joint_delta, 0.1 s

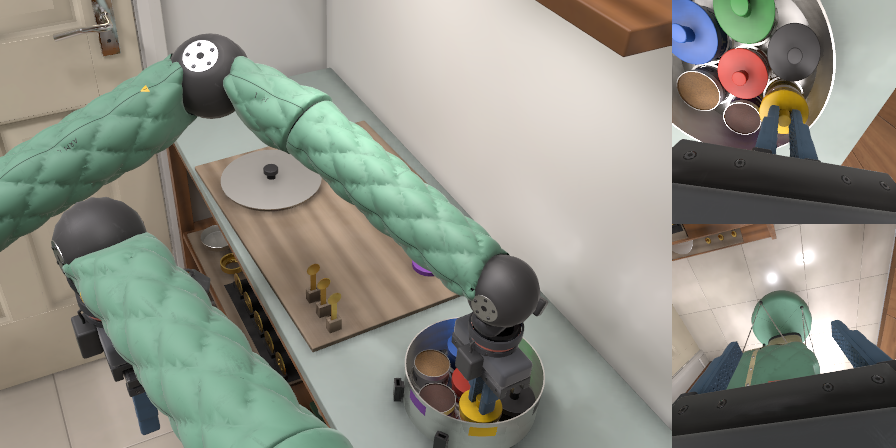R joints 130 45 -87 144 -48 86 -82, 349 -101 261, 0 0 -100, 0 -100 0, 110. L joints 114 5 -114 83 117 -73 69, 789 -187 81, 0 0 -100, 0 -100 0, 14. Torso joints 468. Base. Camera 283 -725 975, 35 69 -63, 89 -45 1

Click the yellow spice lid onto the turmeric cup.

R501500501500501500500500 L499498487505500516501486 B500500500
